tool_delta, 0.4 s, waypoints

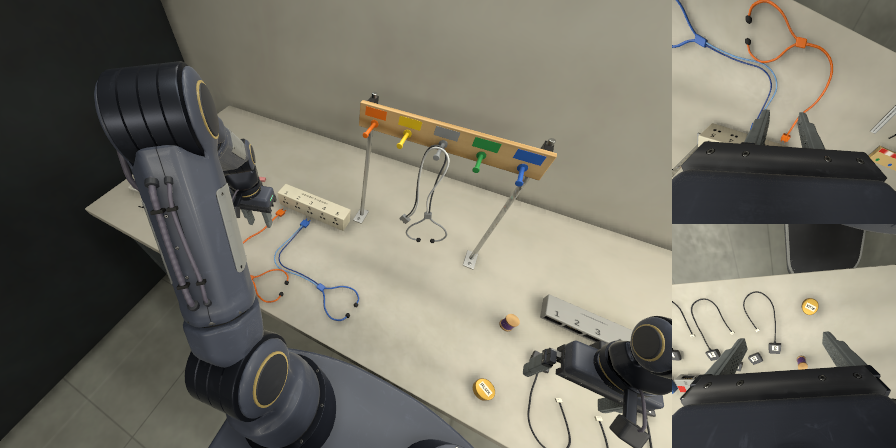R 404 584 93, 0 100 0, -89 0 46, 110. L -206 624 496, 3 100 3, -98 3 21, 40. Base. Camera 770, 0 79 61, 100 0 0

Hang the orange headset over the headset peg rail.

R500500500 L505590577498503533500 B500500500
